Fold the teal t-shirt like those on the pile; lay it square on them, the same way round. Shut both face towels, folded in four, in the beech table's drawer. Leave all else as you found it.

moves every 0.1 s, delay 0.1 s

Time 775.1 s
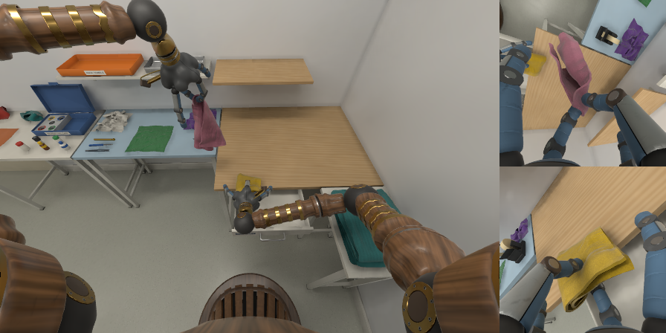C552 R498705376504550586498586450008t500488679i616500677m499515680r380500675e594637321 L450597409512593536406499535000t500511676i616500677m501491675r385500677e362527315 E500552

R507490492r503500501
R509490492499500500500
R511490492498500500500
R513491491
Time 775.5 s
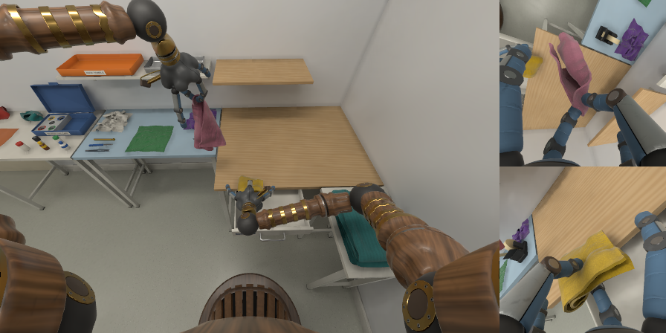C552 R502700373503552586499586448008t500488679i616500677m499515680r384500677e598635321 L450597409512593536406499535000t500511676i616500677m501491675r385500677e362527315 E500552

R516491490498499500500
R517491490
R519491490498500500500
R520492490498500500500
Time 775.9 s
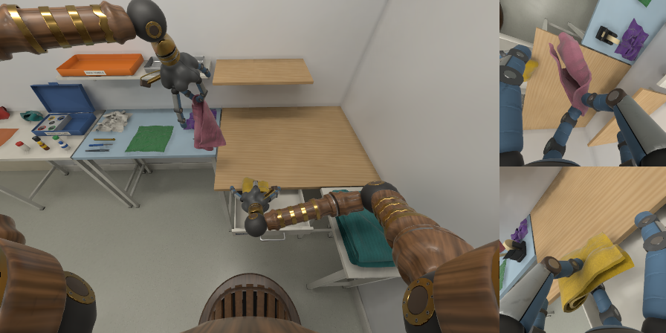C552 R508697369502554584500584446008t500488679i616500677m499516680r384500677e605631321 L450597409512593536406499535000t500511676i616500677m501491675r385500677e362527315 E500552

R521493491498500500500
R521495490498499500500
R521495491498499500500
R521496492498500500500
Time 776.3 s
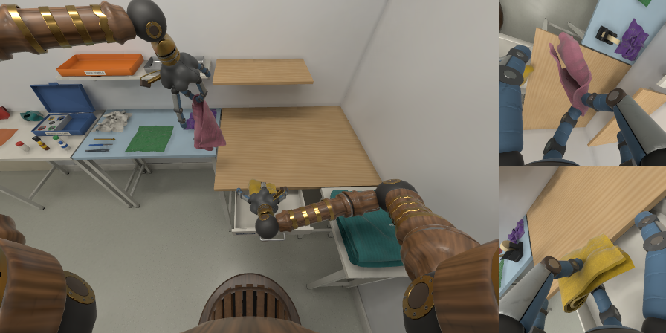C552 R517694365501556583500583444008t500488679i616500677m499516680r384500677e614627319 L450597409512593536406499535000t500511676i616500677m501491675r385500677e362527315 E500552

R520497494498500500500
R518499494497500500500e519491492
R518501495497499500500
R518502495498499500500
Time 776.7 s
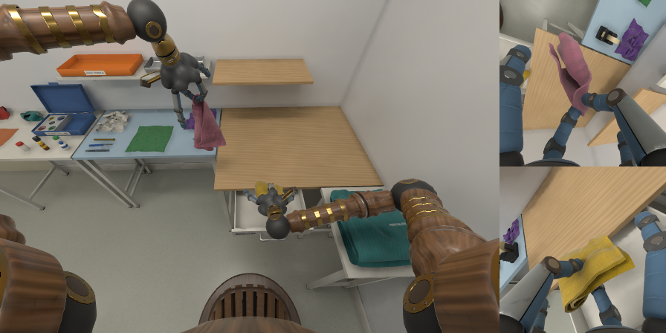C552 R525694362500560580500580440008t500488679i616500677m499516680r384500677e623622316 L450597409512593536406499535000t500511676i616500677m501491675r385500677e362527315 E500552

R517503495498500500500
R517503496498500500500
R517505496498499500500
R517506496498499500500
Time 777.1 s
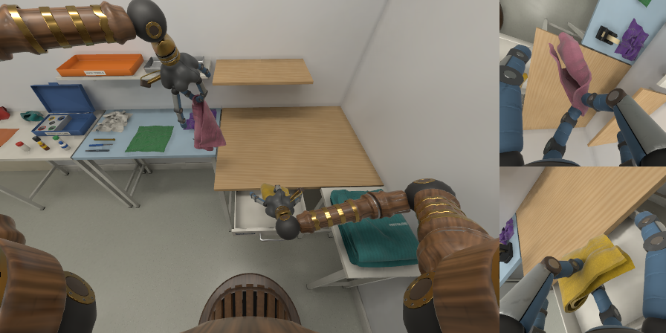C552 R533696361499562579501579438008t500488679i616500677m499516680r384500677e630617313 L450597409512593536406499535000t500511676i616500677m501491675r385500677e362527315 E500552

R516506496498500500500
R515506496498500500500
R514507497498499500500
R514508498498499500500
